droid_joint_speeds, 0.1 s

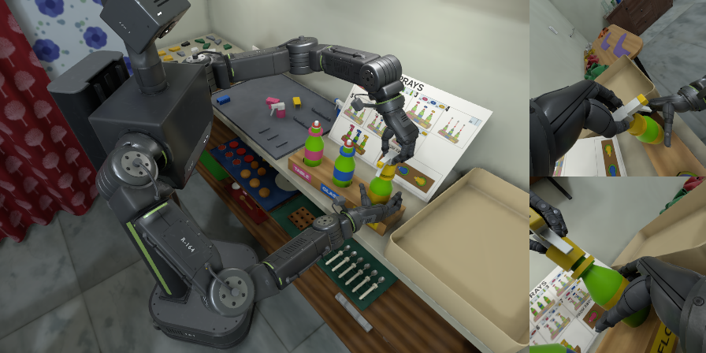R joints 48 27 -70 84 115 12 29, 617 40 924, 20 98 0, 98 -20 0, 81, tips 13 -10 103, 18 89 104, 3 90 105, -11 90 102, -24 88 86. L joints 94 27 -80 79 84 -66 15, 619 41 1049, -3 -3 -100, -78 62 1, 15, tips 13 -23 104, 20 -51 106, 5 -51 105, -9 -36 47, -18 -35 42. Torso joints 682. Base. Camera 449 -578 1569, -17 68 -71, 98 20 -4

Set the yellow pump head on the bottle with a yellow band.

[0.03, 0.02, -0.03, 0.02, 0.06, 0.02, -0.03, 0.00, 0.000, 0.010, 0.005, 0.000, -0.010, 0.005, 0.000, -0.015, 0.000, 0.000, -0.015, 0.000, 0.000, -0.010, 0.005, 0.00, -0.01, 0.00, -0.03, 0.01, 0.00, -0.02, 0.99, -0.014, 0.022, 0.008, 0.000, -0.012, -0.001, 0.005, -0.021, 0.012, 0.000, 0.000, 0.000, 0.000, 0.000, 0.000, 0.000, 0.000, 0.000, 0.00]
